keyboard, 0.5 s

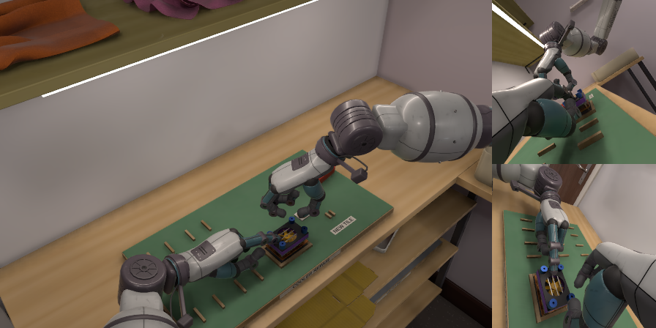R 77 717 700, 0 100 1, -100 0 7, 10, tips 24 37 133, 26 80 135, 9 54 93. L -20 775 618, 48 79 38, -61 61 -50, 0, tips 44 -96 117, 40 -136 150, 7 -50 80. Base. Camera 799, -2 63 78, 100 3 0

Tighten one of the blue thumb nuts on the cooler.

R> a1 s1 q34
